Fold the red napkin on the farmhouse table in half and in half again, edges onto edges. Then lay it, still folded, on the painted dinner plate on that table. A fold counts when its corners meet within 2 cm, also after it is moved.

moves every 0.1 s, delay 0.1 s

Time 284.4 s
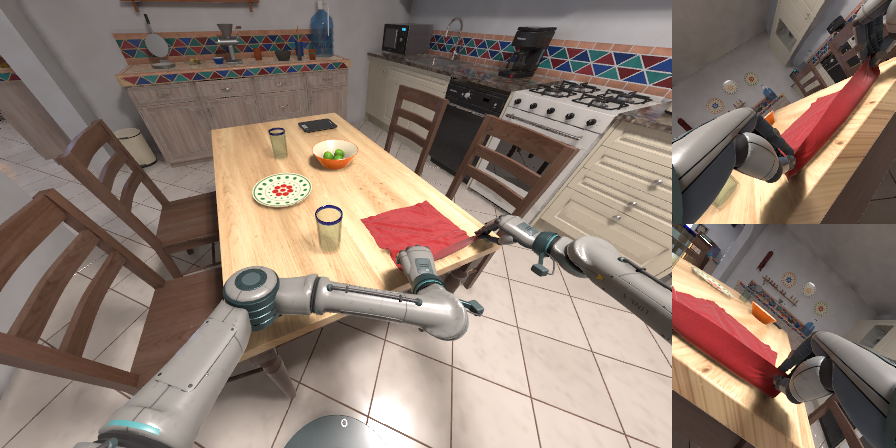C544 R610627368475585547460447575000t517547621i521560622m504550624r487549620l472551606e622581247 L550627343502585553498553415000t516458623i521448620m504452623r487452620l472450606e461596302

Ri499496499
L501500500t501486494i500505498m500503498r500499500
L502500500t500493497i500501500m500497500r500495500l500496501
L503501501t499502499i500495502m500491500r500492500l500492502
L502502502t499511499i500488502m500486500r500484500l500485502
L501503503t499513499m500487500l500490501
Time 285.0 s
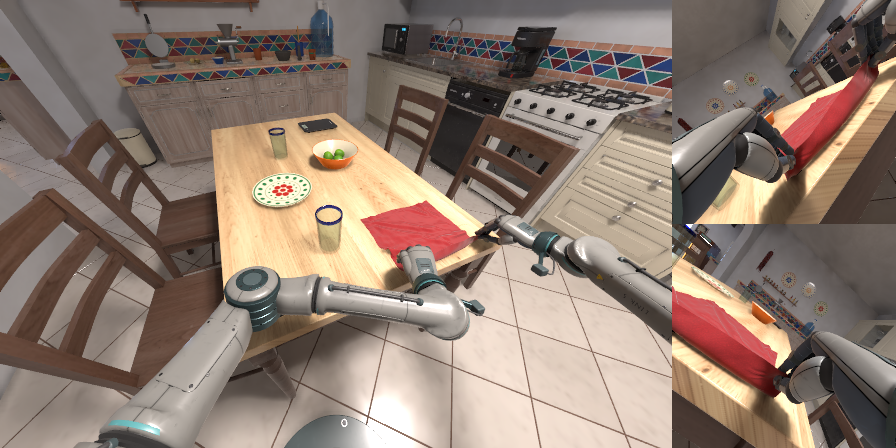C544 R610627368475585547460447575000t517547621i521560622m504550624r487549620l472551606e622581247 L551627343502585553498553415000t516458622i521446621m504449623r487448620l472446607e461596301

L500505503t500510500m500491500l501495500
L500506503t500504500l501496500
L500505504
L500504503l500497500
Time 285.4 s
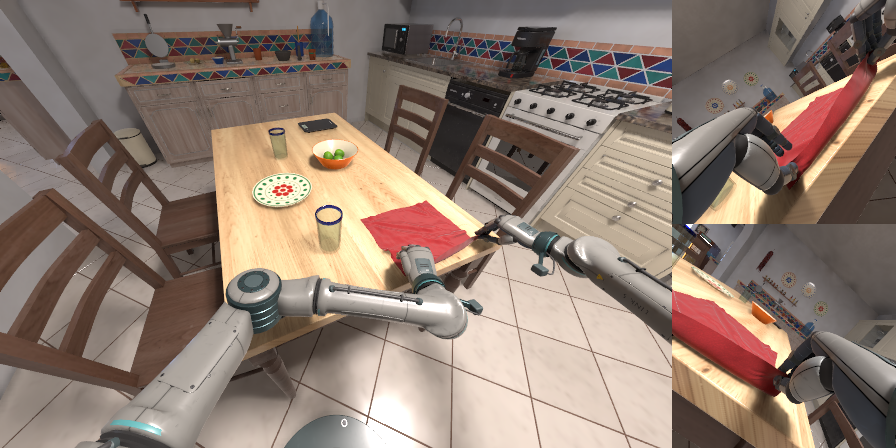C544 R610627368475585547460447575000t517547621i521560622m504550624r487549620l472551606e622581247 L551630344502585553498553415020t515470622i521436623m504435623r487435620l473435608e461598301

hold
hold
hold
hold
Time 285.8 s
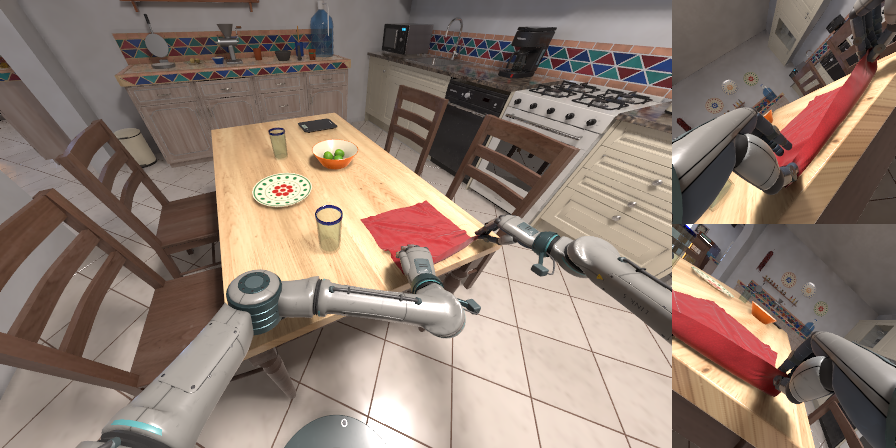C544 R610627368475585547460447575000t517547621i521560622m504550624r487549620l472551606e622581247 L551630345502585553498553415020t515470622i521436623m504435623r487435620l473433608e461598301

R501501498 L502500497498500500500t500505500i500494500m500494500r500494500l500494500
R501503496 L504499493496500500500t500507500i500492500m500492500r500492500l500493500
R502506492 L506498489493500500500l500493500
R503508490 L506498486491500501500e506500498
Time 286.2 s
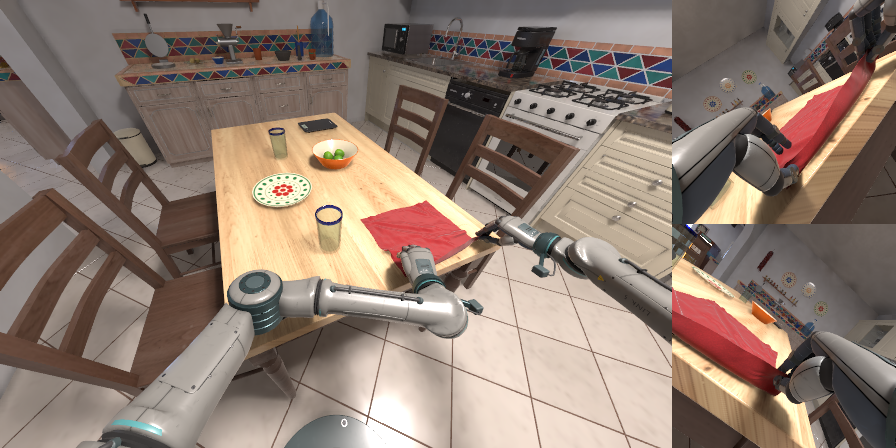C544 R610628366475585547460447575000t517547621i521560622m504550624r487549620l472551606e622580245 L552630343502587550498550413031t515475622i521430623m504429623r487429620l473427608e463598301

R503508490 L505497487489500501500t500509501i500491500m500492500r500492500l500491499
R502508491501500500500 L504497490487501500500t500508500r500492500
R502507492502500501500 L502497496485500500500t500507500
R502506494503500502500 L500497500484500501500
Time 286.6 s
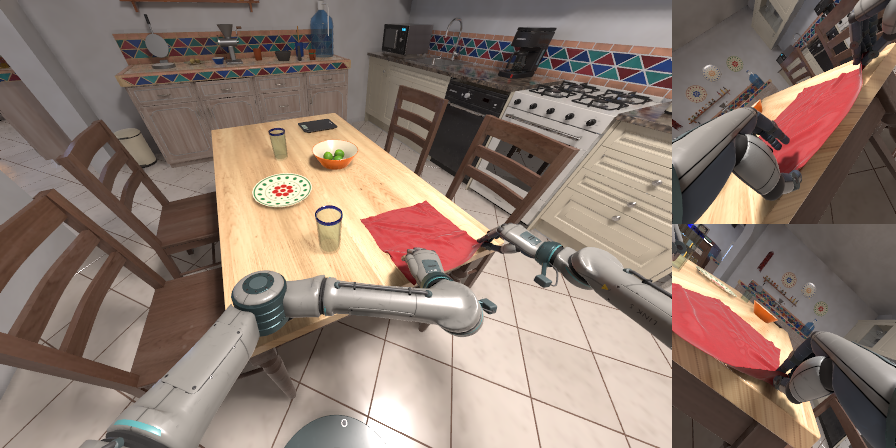C544 R611632363475584548460446574000t517547621i521560622m504550624r487549620l472551606e622580243 L554630338501593536497536407045t515482622i521422623m504422623r487422620l472420607e464598300

R502507494503500502500 L499497502484500501500
R503506494503500502500 L498497502484500500500
R503506494503500501500 L498497502484500500500e504503498
R503505495503500501500 L499498502485500500500
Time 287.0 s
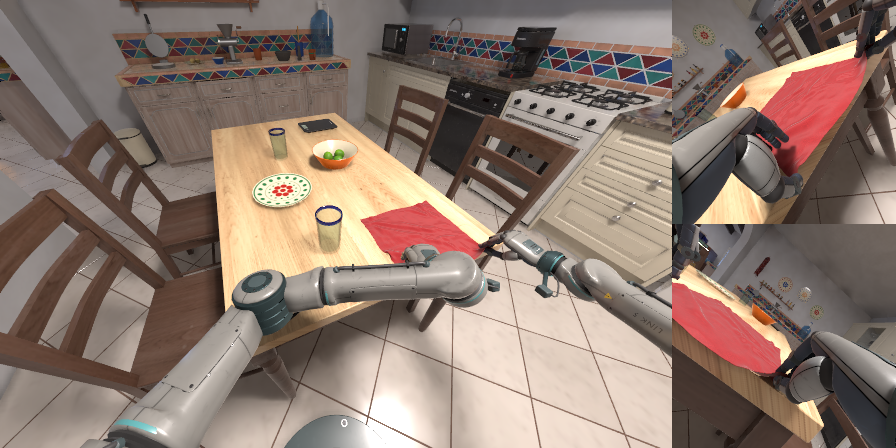C544 R612634360472581552462441571000t517547621i521560622m504550624r487549620l472551606e622580241 L554628337500600509497509400050t515485622i521420623m504420623r487419620l472418606e466598300

R502504496502500501500 L499499502488500500500
R501503497501500501500 L499499502492500501500
hold
hold
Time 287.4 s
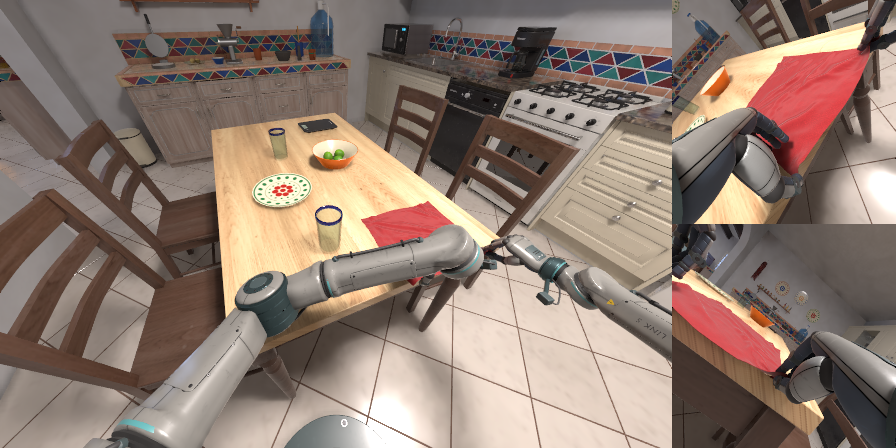C544 R613636358471579554463439570000t517547621i521560622m504550624r487549620l472551606e622580240 L553628337500600493497493400050t515485622i521420623m504420623r487419620l472418606e468597300

R500500500
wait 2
L500503500
L500507500
L500510500
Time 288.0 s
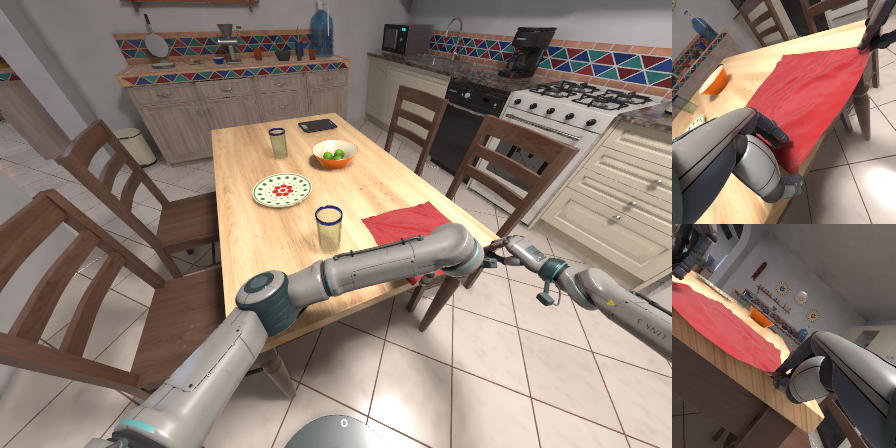C544 R613636358471579554463439570000t517547621i521560622m504550624r487549620l472551606e622580240 L553629337500600493497493400050t515485622i521420623m504420623r487419620l472418606e468597299

L500511500
L500511500
L500509500
L500506500
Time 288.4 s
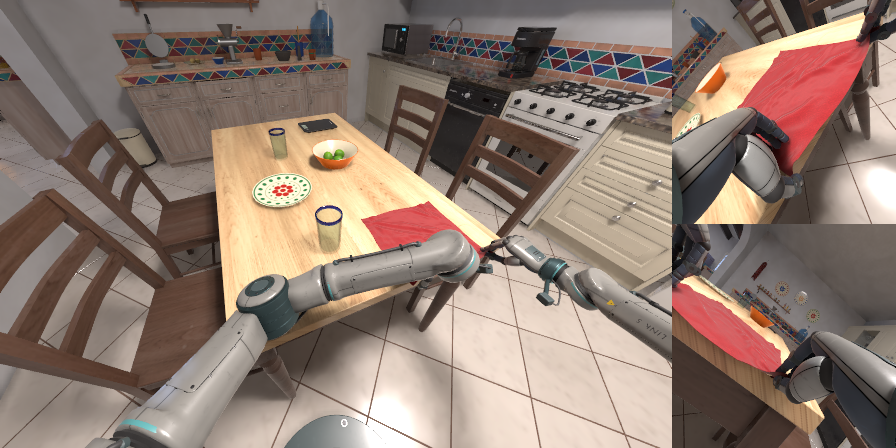C544 R613636358471579554463439570000t517547621i521560622m504550624r487549620l472551606e622580240 L553633337500600493497493400050t515485622i521420623m504420623r487419620l472418606e467600299

L500504500
L500504500m500499500
hold
hold
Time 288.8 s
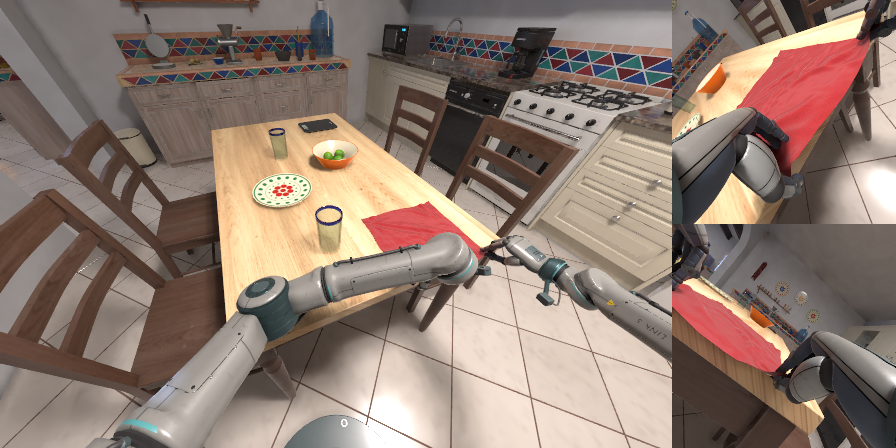C544 R613636358471579554463439570000t517547621i521560622m504550624r487549620l472551606e622580241 L554634337500600494497494400050t515485622i521420623m504421622r487419620l472418606e467600299

L500504498m500498501
L501504497
L502504495i499500499m500498501
L503504492
L504504491
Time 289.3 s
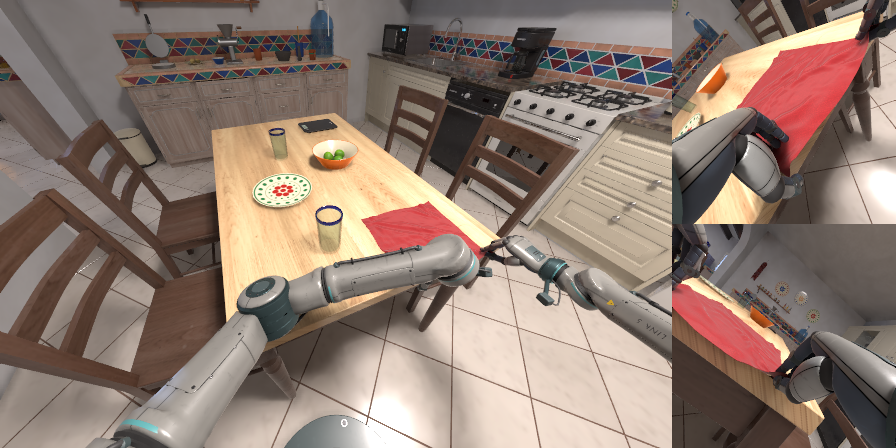C544 R613636358471579554463439570000t517547621i521560622m504550624r487549620l472551606e622580241 L554634336500600495497495400051t515485622i521420623m504418623r487419620l472418606e468600299

L504504491m501501501
L503504492i500500501m501502501
L502504494m501503501
hold
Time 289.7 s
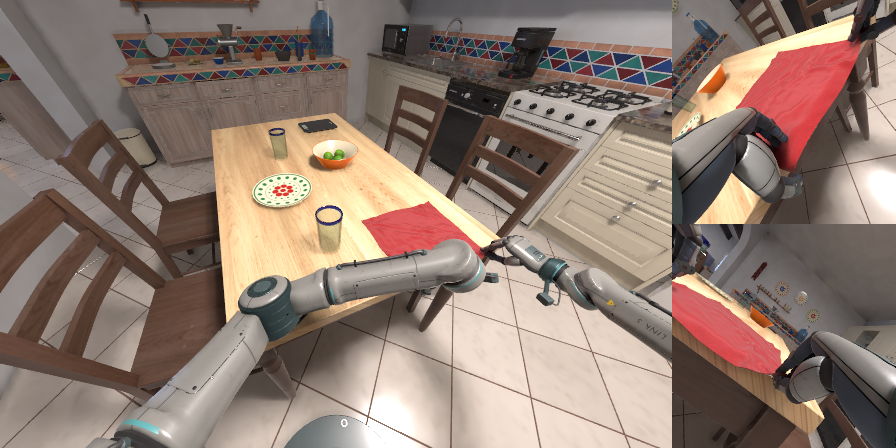C544 R613636358471579554463439570000t517547621i521560622m504550624r487549620l472551606e622580241 L555634333500600495497495400052t515485622i520420623m504417623r487419620l472418606e468599299

L501505498m501504500
Lm500504500
Lm500504500
Lm500504500
hold
L500504499499500500500t500505500i501495499m500498500r500495500l500496499
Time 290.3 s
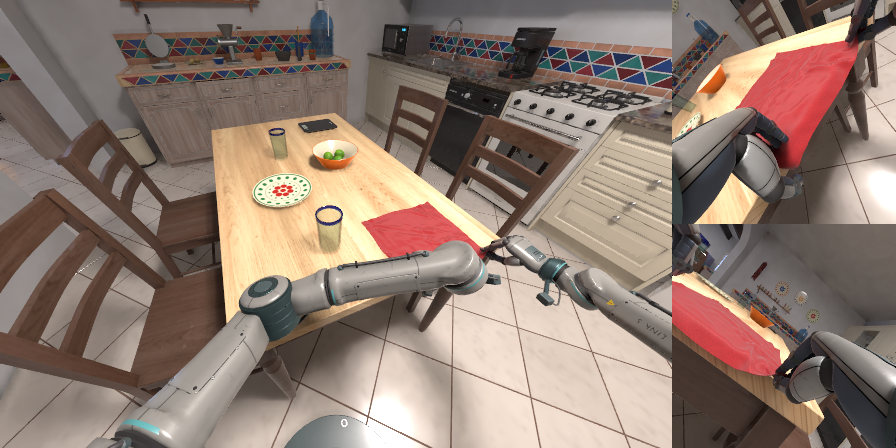C544 R613636358471579554463439570000t517547621i521560622m504550624r487549620l472551606e622580241 L556634333500600495497495400051t515485622i520420623m504420623r487419620l472418606e469599299

L501501498502500500500m500496500
L503498498505500499500i500496500m500495501
L505494499510500499500m500496501e501499500
L505493499513500500500m500498500l500499500e502500499
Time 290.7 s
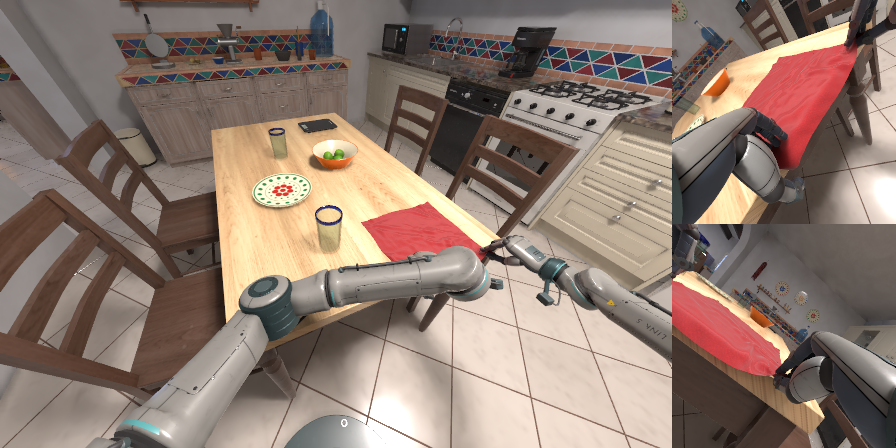C544 R613636358471579554463439570000t517547621i521560622m504550624r487549620l472551606e622580240 L557633332500600504497504400060t515490622i521415623m504415623r487415620l472414605e468599299

L506494499514500500500e503499499
L506496499513500499500e502497500
L505498499511500499500
L503499499507500500500
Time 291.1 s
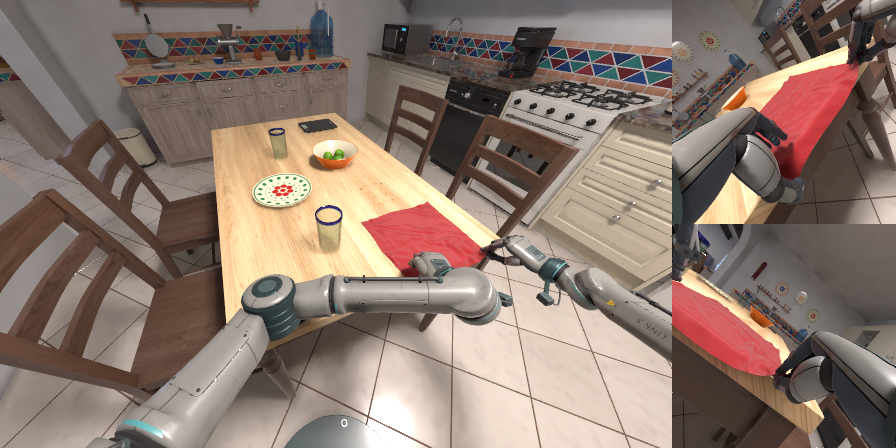C544 R613636358471579554463439570000t517547621i521560622m504550624r487549620l472551606e622580240 L559631333501597523497523403060t515490622i521415623m504415623r487415620l472414605e470598299

L501500500503500500500
L500500500
hold
hold
L500504499504500500500
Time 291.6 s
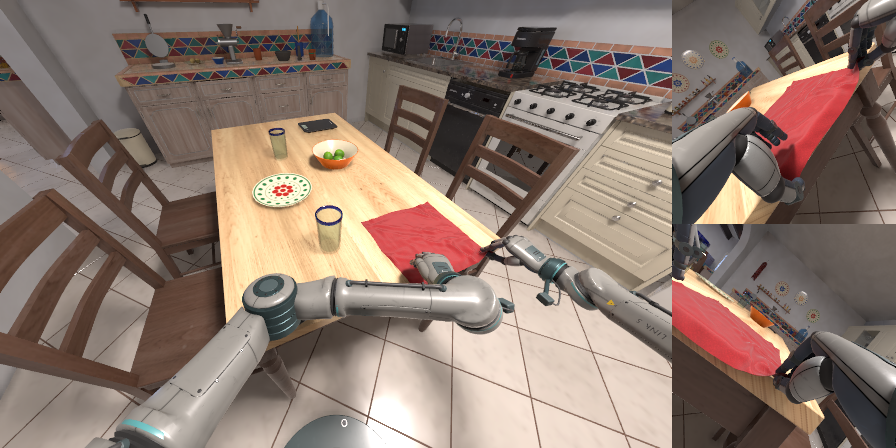C544 R613636358471579554463439570000t517547621i521560622m504550624r487549620l472551606e622580240 L559631333501597526497526403060t515490622i521415623m504415623r487415620l472414605e470598299

L500510498509500500500
L500515497513500500500
L500517497516500500500
L500517497517500499500
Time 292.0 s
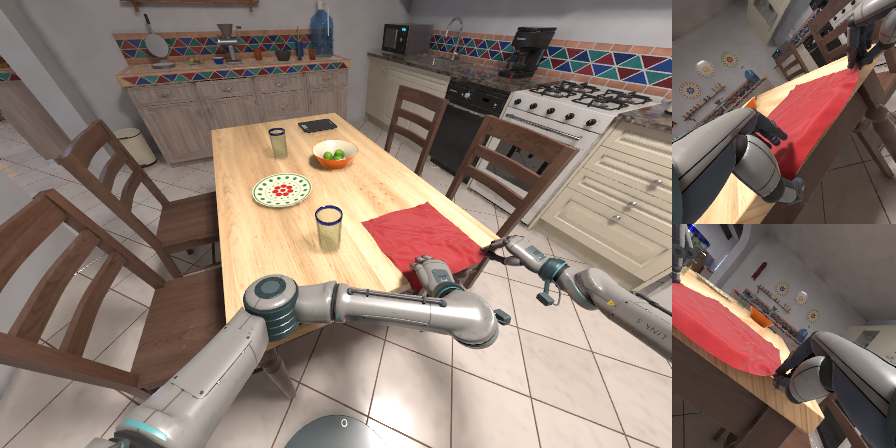C544 R613636358471579554463439570000t517547621i521560622m504550624r487549620l472551606e622580240 L559635333501591540497540409060t515490622i521415623m504415623r487415620l472414605e470599298

L499516498517500499500e505507496
L497514501515500500500
L496512506512500500500
L493509513506500500500
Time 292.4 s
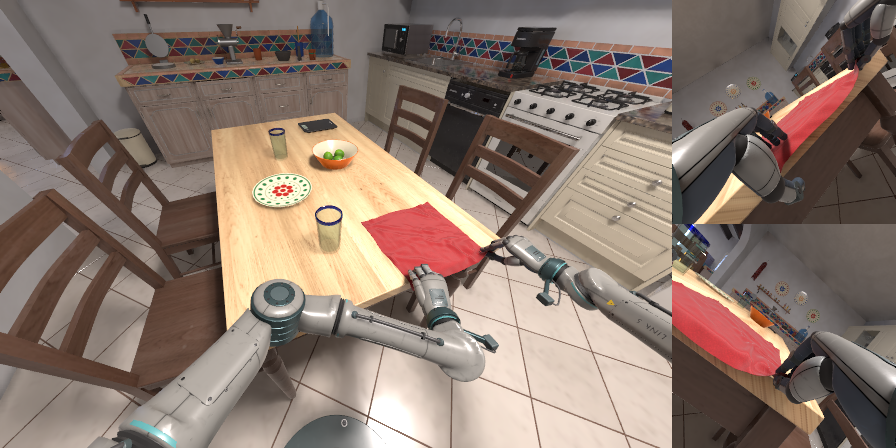C544 R613636358471579554463439570000t517547621i521560622m504550624r487549620l472551606e622580241 L559641333502579561497561421062t515490622i521414623m504414623r487415620l472414605e472601297

L491506518501500500500m500502500
L491505519499499500500i500504500
L493503515t500497500i500506500m500506500r500503500l500502501
L496500507m500505500
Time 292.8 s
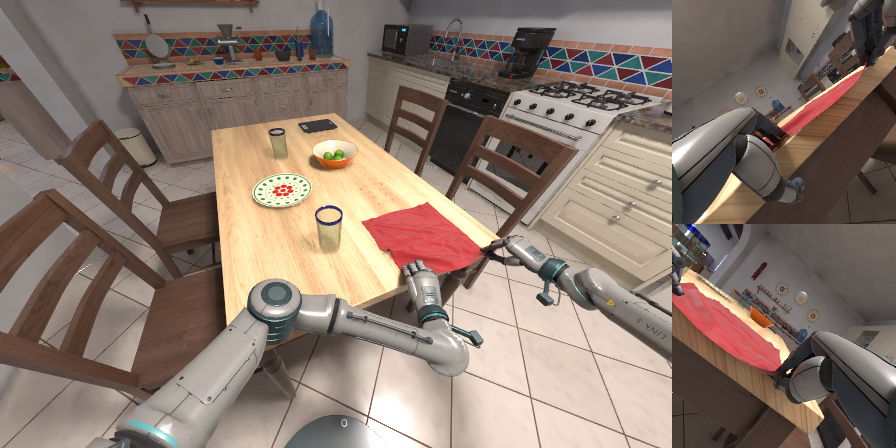C544 R613636358471579554463439570000t517547621i521560622m504550624r487549620l472551606e622580241 L556641340503576565497565424063t515490622i521412623m504412623r487415620l472414605e469601298

L498496501t500496500i500507500m500505500r500505500l500504501
L500492497i500506500m500505500
L501489495i500507500m500505500r500505500l500504501
L501489496t500499500m500505500e499497501
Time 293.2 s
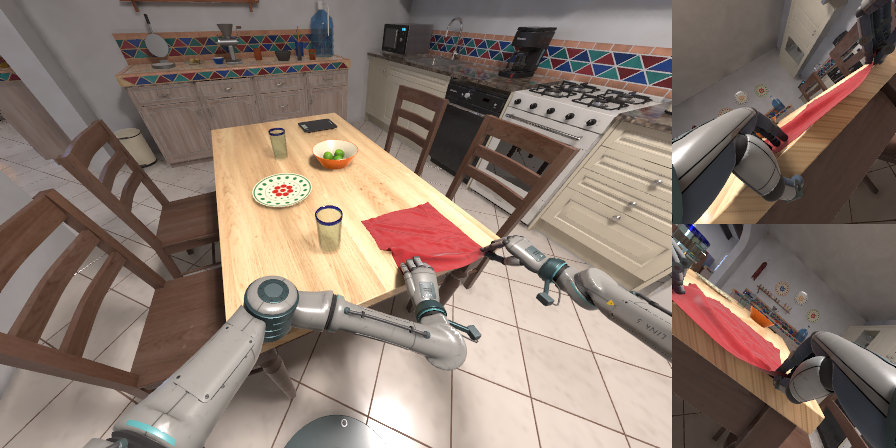C544 R613636358471579554463439570000t517547621i521560622m504550624r487549620l472551606e622580240 L555639339502576564498564424052t515486622i521420623m504418623r487420620l472418606e468599299

L500489498t500504500i500505500m500505500r500505500l500502501
L499490499t500504500i500504500m500505500l500504501
L499490499t500498500i500501500m499500500r500505500l500506501
L499492500t500491499i500502500m500500499
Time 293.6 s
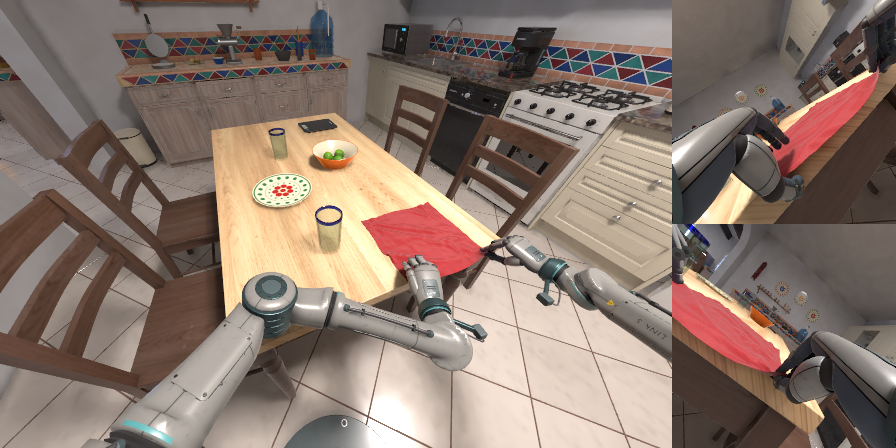C544 R613636358471579554463439570000t517547621i521560622m504550624r487549620l472551606e622580240 L555634338502577564498564423049t515489622i521425623m504424623r487425620l472422607e468597300

L500496500t500490500i500504500m500505500r500506500l500506500
L500499499t500489500m500505500r500504500
L500501498t500490500i500504500m500509500r500505500l500505500
L500502497t500496500i500504500m500505500
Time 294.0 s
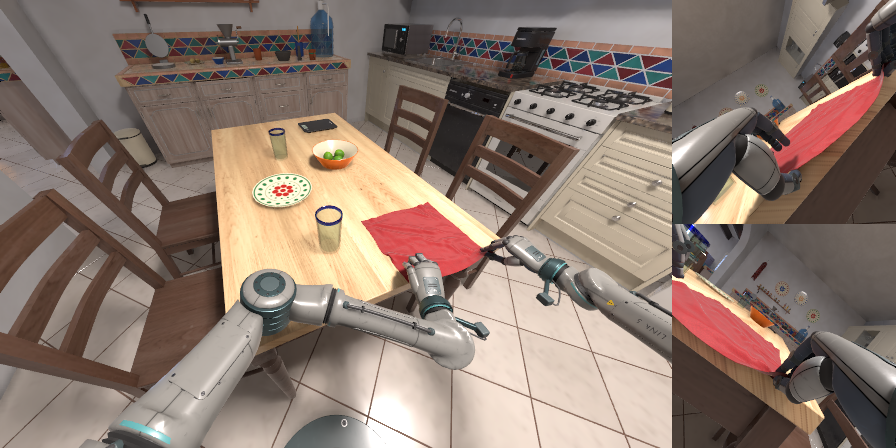C544 R613636358471579554463439570000t517547621i521560622m504550624r487549620l472551606e622580240 L555633338502577564498564423034t515477622i521429623m504428623r487431620l472429607e467596300

L500502497t500496500i500504500m500505500r500505500l500505500
L500502498t500497500i500504500m500504500
L500502498t500496500i500504500m500504500r500505500l500506500
L500502497t500496500i500504500m500504500r500504500
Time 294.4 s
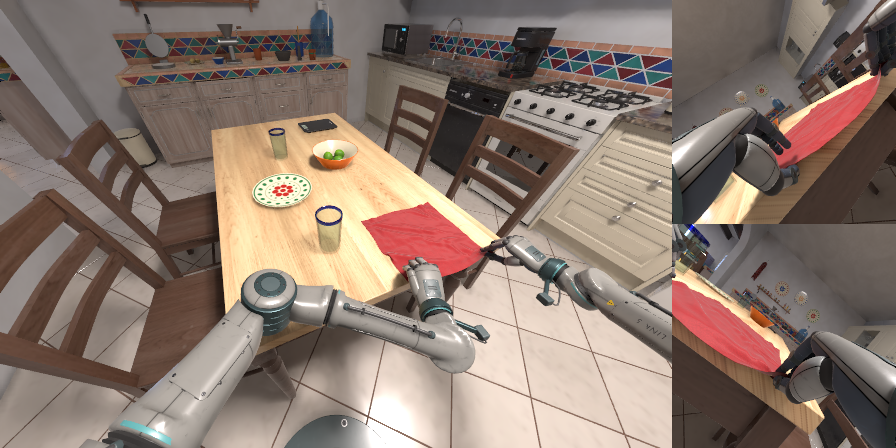C544 R613636358471579554463439570000t517547621i521560622m504550624r487549620l472551606e622580240 L555634337502577564498564423024t515472622i521433623m504434623r487435620l472433608e468596300

L500502497t500496500i500504500m500504500r500505500l500504500
L500502498t500496500i500505499m500504500l500503500
L500503498t500495500i500505499m500505500r500506500l500504500
Lt500495500m500505500r500506500
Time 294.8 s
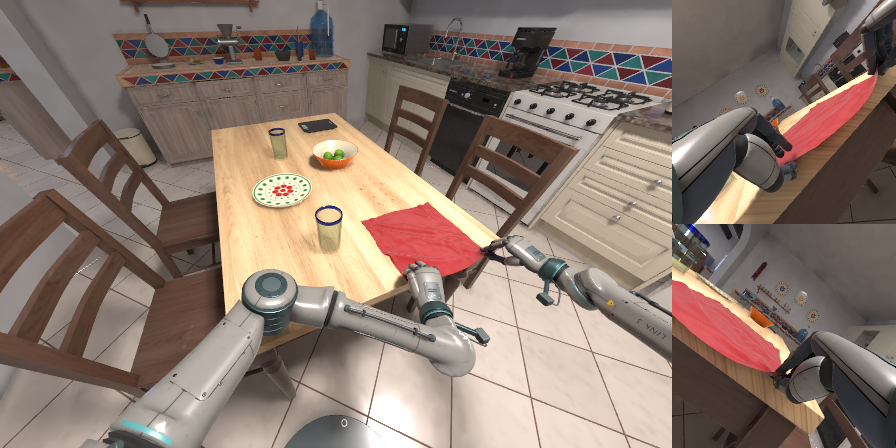C544 R613636358471579554463439570000t517547621i521560622m504550624r487549620l472551606e622580240 L555635336502577564498564423013t515467622i521439622m504439623r487441620l472439608e468596300

L500502498t500496500i500501500m500505500r500506500l501504500
Lt500496500m500505500r500506500l501504499
L500500500t500496500m500505500r500506500l500504499
R499497503 L498497503499500500500t500495500i500504499m500505500
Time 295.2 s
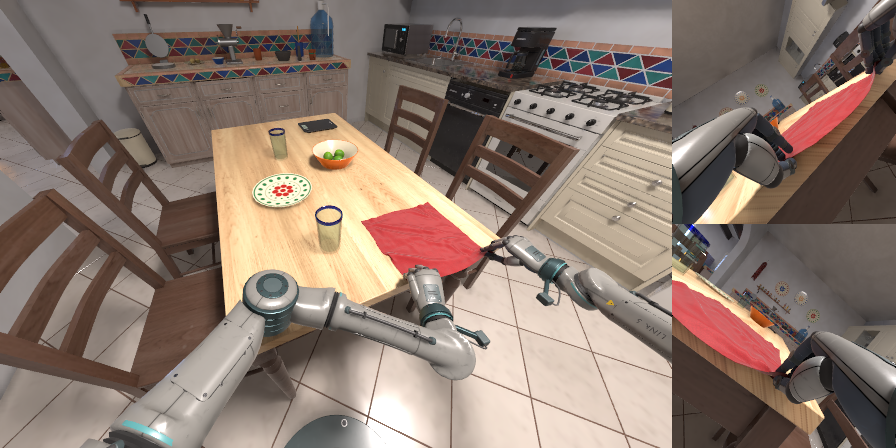C544 R613636358471579554463439570000t517547621i521560622m504550624r487549620l472551606e622580240 L555635335502577564498564423004t516462622i521441622m504446623r487449620l473444607e468596299

R498494506499500499500 L497494506498500500500t499495500m500505500l500500501
R496491511497500498500 L495491509496500500500t499495500i500504499m500505500
R495488514496500498500 L493489512494500500500t499498499i500503499
R495486516496500498500 L492487515494500500500l500504499e486500504
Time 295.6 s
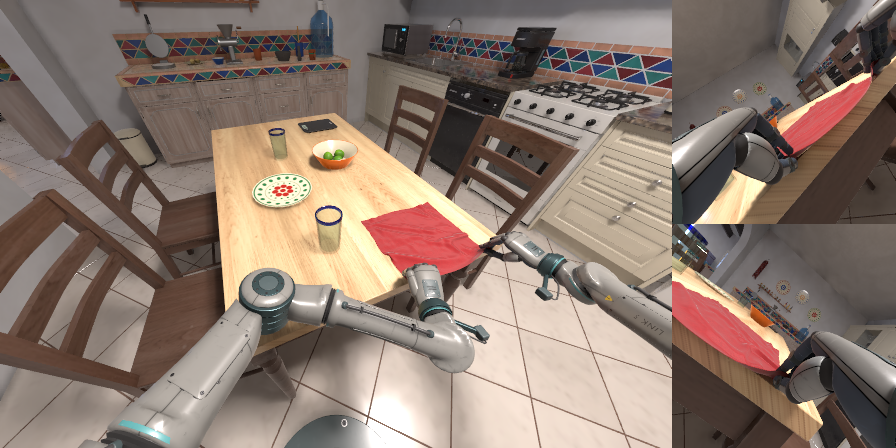C544 R611633361472581552462441571000t517547621i521560622m504550624r487549620l472551606e622580243 L554633337502580560498560420002t518466625i521445621m504452623r487452620l472445607e465595301

R494486516496500498500 L491487516494500500500i500502500e488502503
R495489512497500498500 L493491512495500501500l500504499
R497493507498500499500 L496494506l500502500
R500496504 L499496502499500500500i500503499
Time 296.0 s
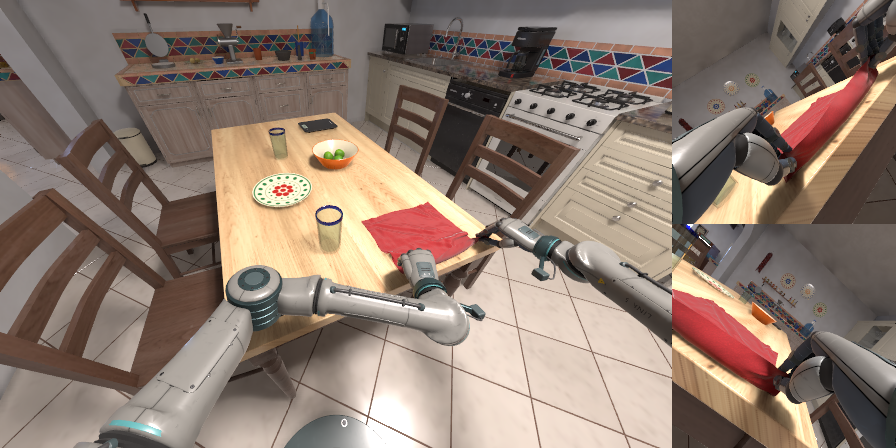C544 R610628367475584547460446574000t517547621i521560622m504550624r487549620l472551606e622581246 L551628342502584554497554416000t516462623i521447621m504452623r487452620l472449606e461595302

Li500504499
hold
hold
L500500500t500493498i500501500m500502499
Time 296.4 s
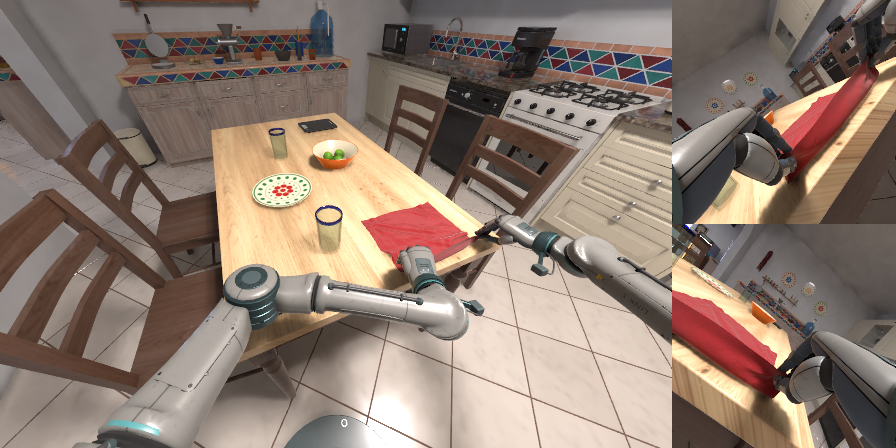C544 R610628368475585547460447575000t517547621i521560622m504550624r487549620l472551606e622581247 L551628343502585553497553415000t516461623i521448620m504452623r487452620l472450606e461595302

Lt500489496i500503499m500503499
Lt501484494i499505498m501504498
Lm501504498
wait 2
R498497502498501499500 L499497503498500500500
R495493506496501498500 L496493507496500500500
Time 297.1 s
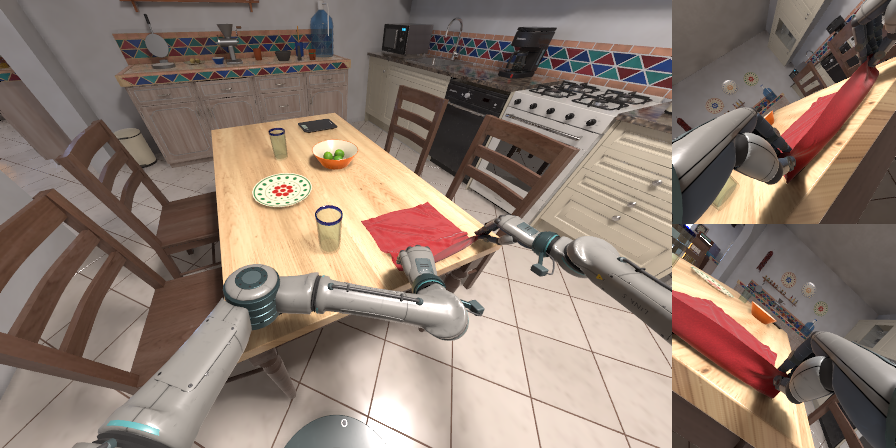C544 R610628368475585547460447575000t517547621i521560622m504550624r487549620l472551606e622581247 L550628343502585553497553415000t516460622i520448620m504451624r487452620l472450606e461595302

R491487513492502496500 L492487514492500500500
R487481519489503495500 L489481521488499500500
R486477523487505494500 L487478525485499500500
R486477525486506493500 L486478526484499500500e496494502
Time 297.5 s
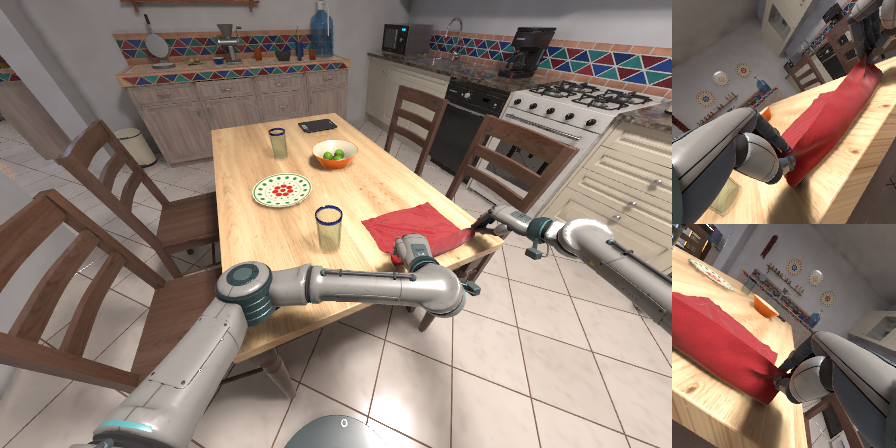C544 R606621374482592536460460583000t517547621i521560622m504550624r487549620l472551606e620581254 L547621349501592540498540408000t516459622i520448620m504451624r487452620l472450606e457593303

R486481527487506494500e488501537 L486481528484499501500e500494501
R487488528489507495500 L486489529484498500500e504493501
R487496528491507496500 L486495530484498500500e506494500
R487499529494506497500 L486500530485499500500
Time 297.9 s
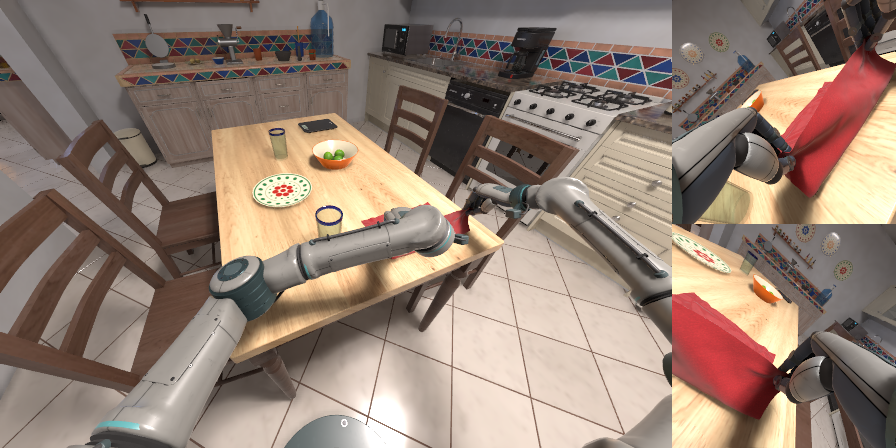C544 R601615384491597521465477591000t517547621i521560622m504550624r487549620l472551606e616581267 L542615359500598519500519402000t516459622i520447620m504451624r487452620l472450606e458590304

R488505527496505498500 L487505528488499500500
R489510525498504499500 L488510527493499500500
R490514524501502500500 L489514525
R490517523503501501500 L490517524499500500500e501502498
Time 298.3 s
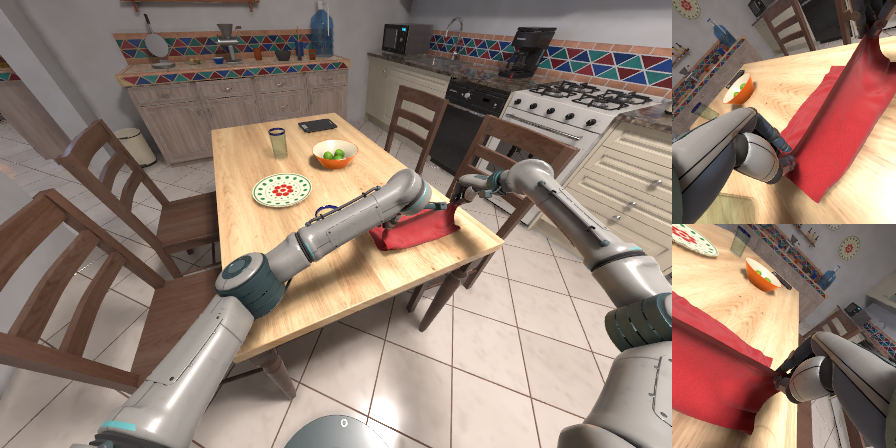C544 R595618397495599515472485595000t517547621i521560622m504549624r487549620l472551606e606581283 L535618373500600500502500400000t516459622i520447620m504451624r487452620l472450606e462589303

R491518522503501501500 L490518523e503501499
R491517522503500500500 L491518523
R492517520503500500500 L491518521
R493516517 L492516518
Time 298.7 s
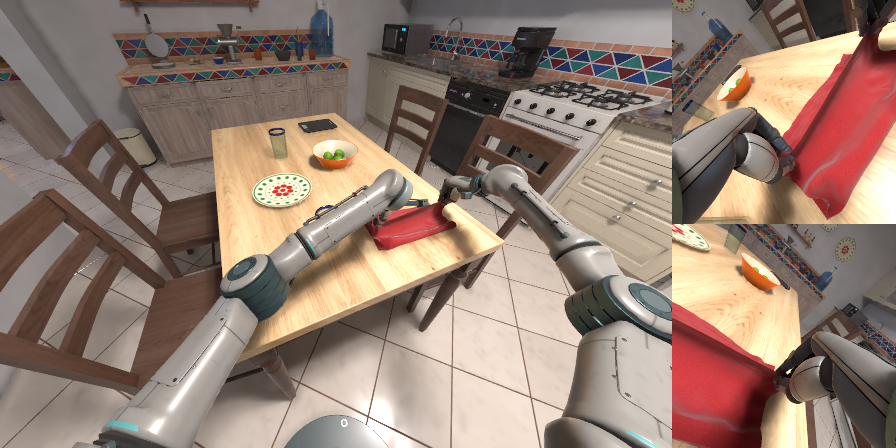C544 R591625406495598518473481594000t517547621i521560622m504549624r487549620l472551606e599584290 L531625383500600499502499400000t516459622i520447620m504451624r487452620l472450606e465589302

R494514515 L494514515
R495512513501500500500 L495512512
R496510510 L496510509
R497507507 L497507506
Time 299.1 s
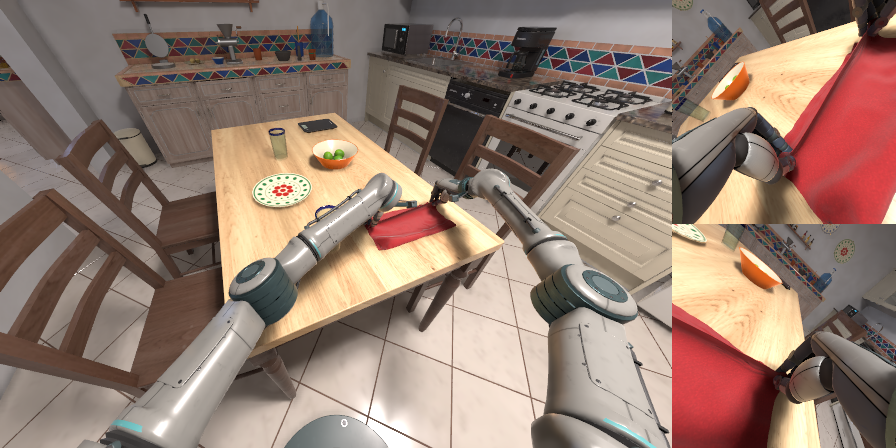C544 R588632412494598519473480594000t517547621i521560622m504549624r487549620l472551606e591586296 L528631389500600499502499400000t516459622i520447620m504451624r487452620l472450606e468590301

R499503504 L498504504
R500501501
hold
hold
